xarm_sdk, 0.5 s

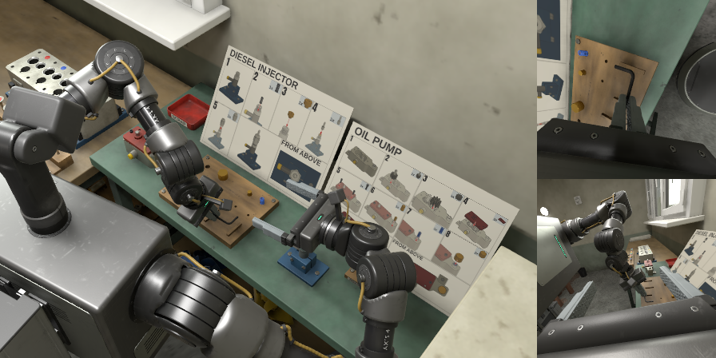R 382 -235 295, 11 99 -7, 99 -11 3, 110. L 445 -24 67, 39 -6 -92, -91 14 -39, 4. Camera -276 -589 1191, 59 33 -74, 48 -88 -1
right.set_servo_cartesian([381.8, -235.0, 295.2, 160.3, -85.7, 103.3])
right.set_gripper_position(850)
left.set_servo_cartesian([444.6, -23.5, 66.8, -156.9, -0.1, -98.5])
left.set_gripper_position(34)

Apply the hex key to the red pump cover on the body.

right.set_servo_cartesian([381.2, -234.6, 295.3, 160.6, -85.7, 103.0])
left.set_servo_cartesian([450.3, 16.1, 128.5, -176.4, -0.1, -73.5])
left.set_gripper_position(0)
